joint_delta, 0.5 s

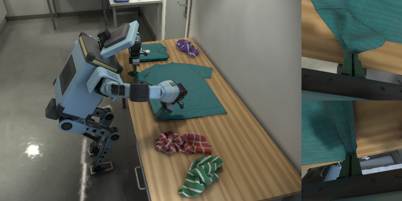R joints -2 122 20 99 130 -101 26, 373 -439 833, -63 8 -77, -13 -99 1, 3. L joints 140 19 -86 119 -72 91 -88, 371 28 866, -5 1 -100, -14 -99 0, 3. Torso joints 246. Base. Camera -70 -1495 1893, 27 72 -64, 94 -35 0

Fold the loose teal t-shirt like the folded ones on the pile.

R582424462594427550548497 L462496482582449474580497
